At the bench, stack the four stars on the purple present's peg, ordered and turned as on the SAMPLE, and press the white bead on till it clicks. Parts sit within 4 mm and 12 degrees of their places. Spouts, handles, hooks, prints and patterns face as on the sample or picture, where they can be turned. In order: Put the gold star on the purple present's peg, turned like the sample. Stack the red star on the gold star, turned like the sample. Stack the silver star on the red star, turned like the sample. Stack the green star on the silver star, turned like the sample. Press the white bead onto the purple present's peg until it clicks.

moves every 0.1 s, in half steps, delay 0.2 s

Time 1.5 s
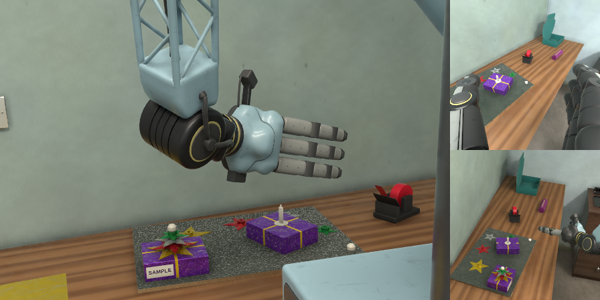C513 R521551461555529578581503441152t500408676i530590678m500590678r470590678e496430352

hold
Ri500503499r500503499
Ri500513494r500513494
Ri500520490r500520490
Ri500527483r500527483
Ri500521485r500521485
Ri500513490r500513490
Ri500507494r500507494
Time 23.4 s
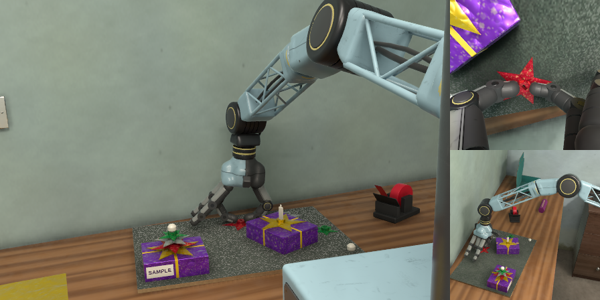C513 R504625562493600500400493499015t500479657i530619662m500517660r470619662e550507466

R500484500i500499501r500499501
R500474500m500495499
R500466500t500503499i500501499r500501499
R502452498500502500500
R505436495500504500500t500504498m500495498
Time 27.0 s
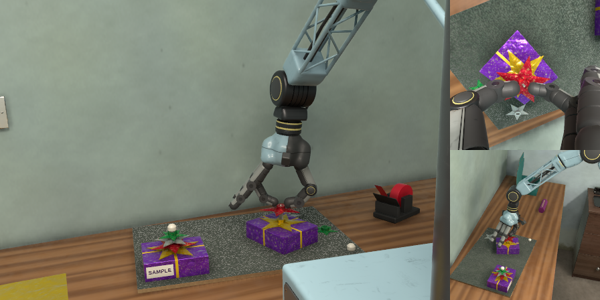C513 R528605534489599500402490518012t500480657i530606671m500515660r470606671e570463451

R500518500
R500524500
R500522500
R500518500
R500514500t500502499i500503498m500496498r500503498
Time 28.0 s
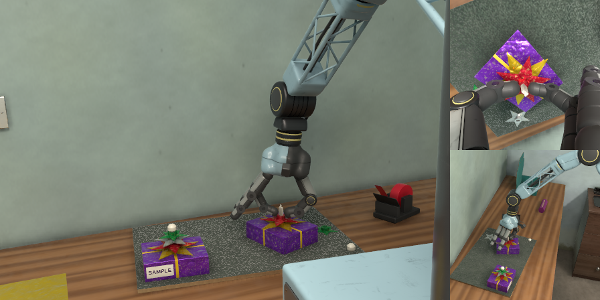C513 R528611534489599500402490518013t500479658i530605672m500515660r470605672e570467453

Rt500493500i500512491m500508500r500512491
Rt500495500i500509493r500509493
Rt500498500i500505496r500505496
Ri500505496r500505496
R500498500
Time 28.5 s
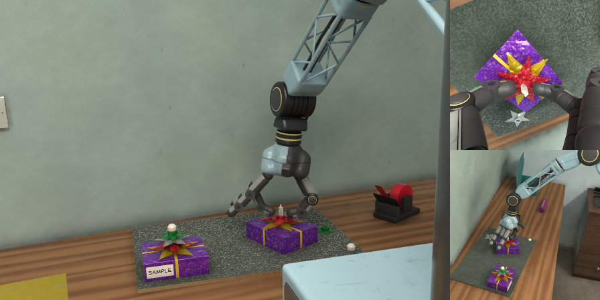C513 R528611534489599500402490518026t500474658i530614666m500523660r470614666e570467453

R500486500i500505496r500505496
R500470500i500505496r500505496
R500454500i500505496r500505496
R501450504i500505496r500505496
R507456530500494498500i500505495r500505495
R514470559500488498500i500504496r500504496
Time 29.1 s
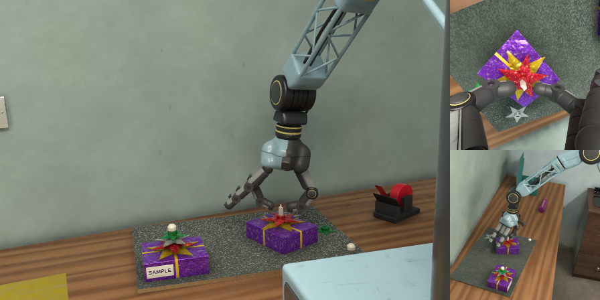C513 R528606534489599500402489518027t500474658i530619662m500524661r470619662e570464451

R519496587500484498500i500505496r500505496
R521520601500482498500
R520538605503482496500i500504496r500504496
R519548603503482496500i500501499r500501499
R517550588504484499500
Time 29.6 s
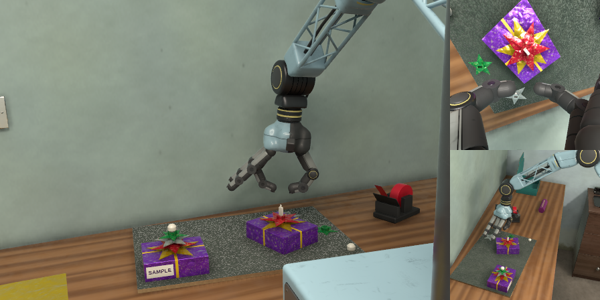C513 R531601550491600499401491508027t500474658i530624658m500524661r470624658e571473456

R516550574504486499500
R509544550504488499500
R505538529502492498500
R502522513502496498500
hold
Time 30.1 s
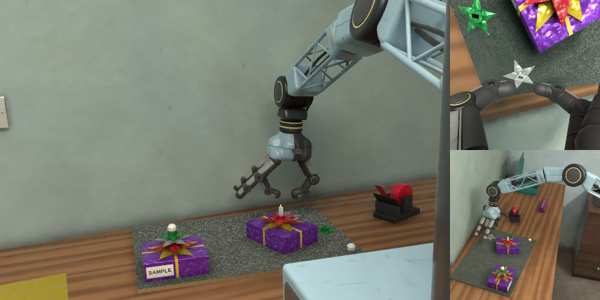C513 R535613570492600499400492494027t500474658i530625657m500524661r470625657e568501466

hold
R500500500
hold
R500508500
R500520498
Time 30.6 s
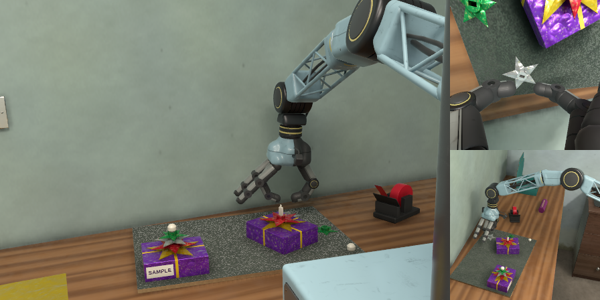C513 R535615571493600499401493492027t500474658i530625657m500524661r470625657e567504467

R500534498
R500540498
R500536500
R500528500
R500516500
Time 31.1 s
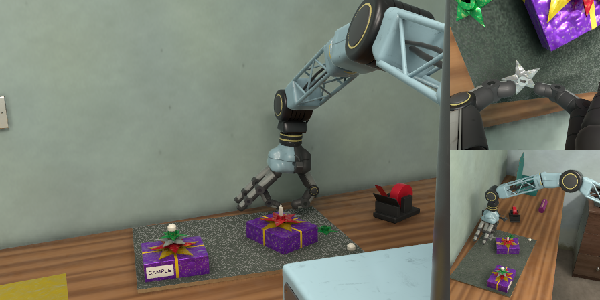C513 R535621571493600499401493492027t500474658i530625657m500524661r470625657e567508468

R500508498
hold
Rt500500501
R500502500t500502501m500496500
Rt500504501m500494500
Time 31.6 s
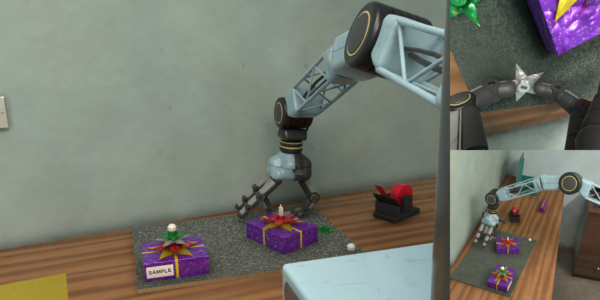C513 R536625571493600500401493492027t500474657i530625657m500524661r470625657e567510468

hold
Rt500504500m500494499
Rm500494499
Rt500503501m500499500
Rt500499500m500499499
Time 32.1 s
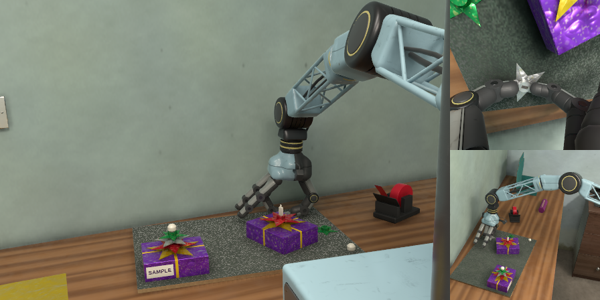C513 R536625571493600500401493492017t500478657i530625657m500518660r470625657e567510468

Rt500500499i500496503m500496497r500496503
R498500500t500500499i500493506m500495497r500493506
R500492500t500501500i500493506m500494498r500493506
R500484500t500502500i500492506m500496499r500492506
R500482500500502500500i500492506r500492506
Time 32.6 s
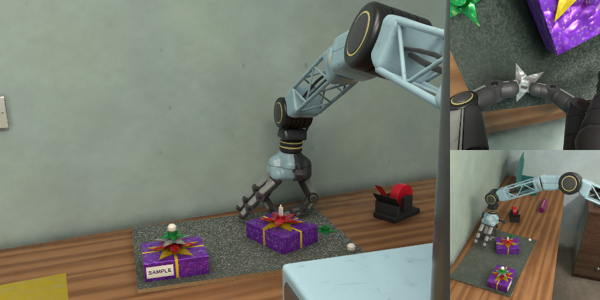C513 R535625571493600499401493492014t500478657i530620661m500516659r470620661e566510468

R500486500500506500500t500503499i500492506m500497499r500492506
R500488498500510500500i500492505r500492505
R500490498500512500500i500495503r500495503
R500488498500514500500t500503498i500497502r500497502
R498490498500518500500i500496502m500496499r500496502
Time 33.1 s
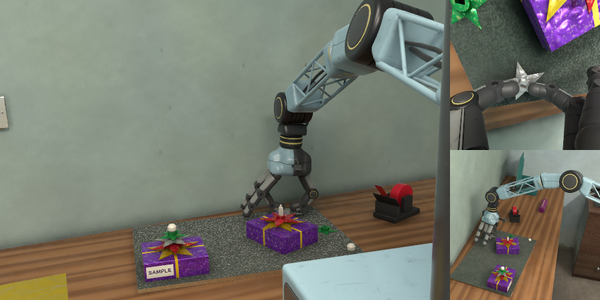C513 R536621571493600500400493497013t500479658i530608670m500515660r470608670e567507468

R498486498500520500500i500497502r500497501
R499482496500524502500
R499480496498528502500t500503499i500499500r500499500
R499480494498532500500
R497478491498534500500
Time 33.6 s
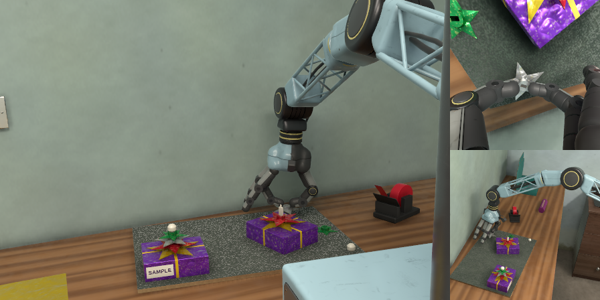C513 R535618571493600501401493514013t500479657i530604672m500515660r470603672e566503467

R497474491500538500500
R500472490500540500500
R498474489500540500500
R498476487500540500500
R498474489500540500500
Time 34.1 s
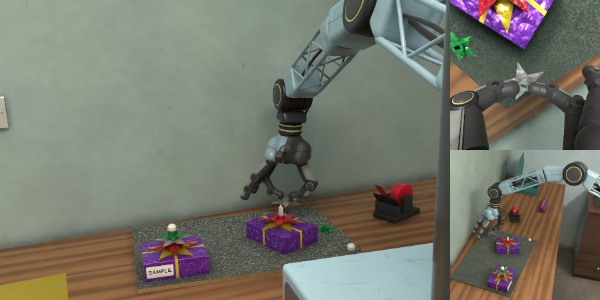C513 R535612569494600503411493545012t500479658i530603672m500515661r470602672e565495465

R496476487498540500500
R496474487498540500500
R498476486498540502500
R498476486500540502500
R497478485500540500500
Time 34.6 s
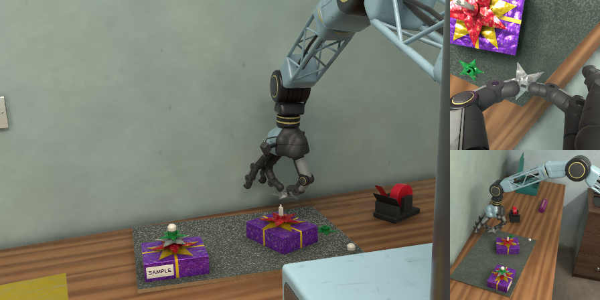C513 R534607566495600505430493571012t500479658i530603672m500515661r470602672e561486461

R496476485498538500500
R496476485498538500500
R498476486498540500500
R495478485500540500500
R497478483500540500500
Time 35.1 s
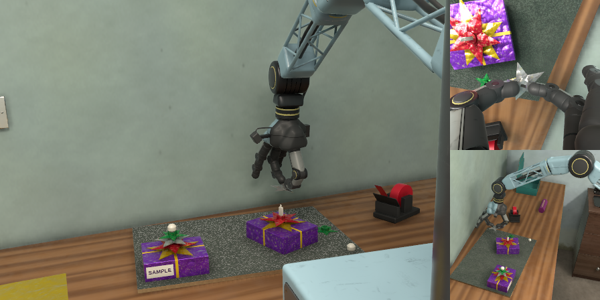C513 R534600562497600507462493592012t500479658i530603672m500515661r470602672e557478457

R497478483500540500500
R497478483498540500500
R496478485498540500500
R497480483498540500500
R497480481500540500500
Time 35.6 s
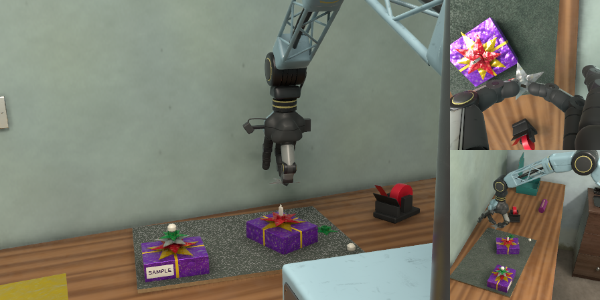C513 R533594558500600507497493600012t500479658i530603672m500515661r470602672e551471453

R495478483500538500500
R495480481498538500500
R497482481498540500500
R495482481498540500500
R495480481500540500500
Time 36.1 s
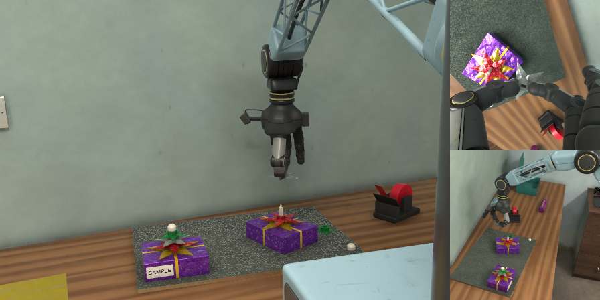C513 R532589554502600507531493595012t500479658i530603672m500515661r470602672e546465449

R495482481500540500500
R498484479498540500500
R496482477498538500500
R496484477498538500500
R494488477500540500500
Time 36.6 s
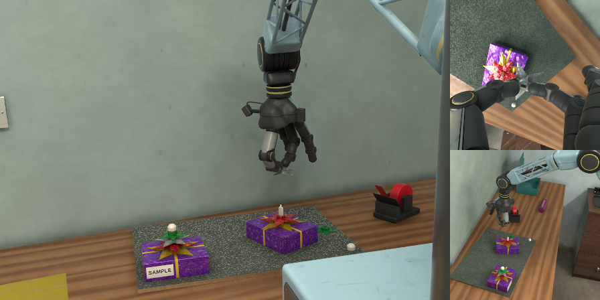C513 R531585549504600506560493580012t500479658i530603672m500515661r470602672e540461444

R496490477500540500500
R494492475500540500500
R497494473498540500500
R494502475498540500500
R496508475498540500500
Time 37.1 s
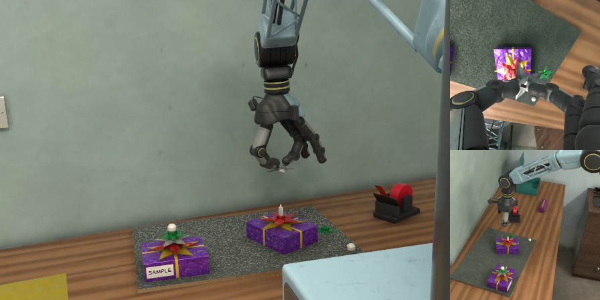C513 R530582543506600504586493551012t500479658i530603672m500515661r470602672e535457439

R496512477498540500500
R497516481498540500500
R497522483500540500500
R496526485500540500500
R498524487500540500500
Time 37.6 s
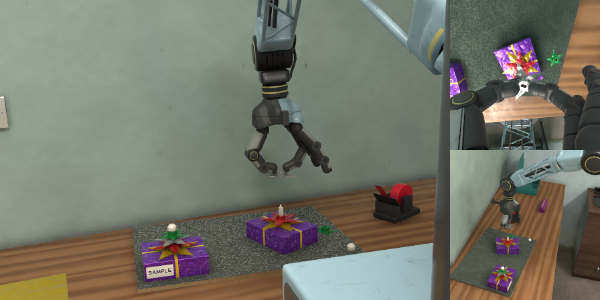C513 R529583538506600501597493522012t500479658i530603672m500515661r470602672e529456437

R499524492500540500500
R501526494500540500500
R499526496500540500500
R499528496498538500500
R498528498498538500500
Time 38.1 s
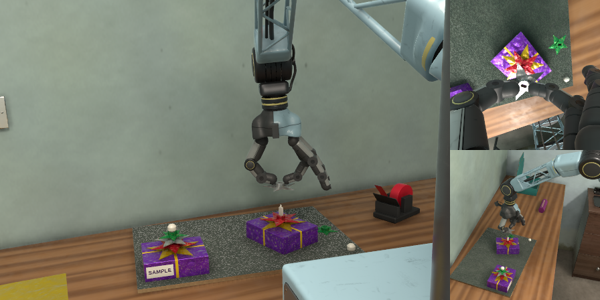C513 R528590535506600499598494483012t500479658i530603672m500515661r470602672e524459437

R502528498500540500500
R502526498500538500500
R500522498500534500500
R500518498500526500500
R500512500500520500500
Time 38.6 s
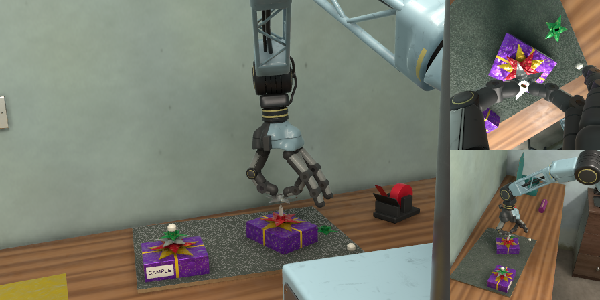C513 R528597534506600497587493451012t500479658i530603672m500515661r470602672e520465439

R500506500500512500500
hold
hold
hold
R500500500498496500500
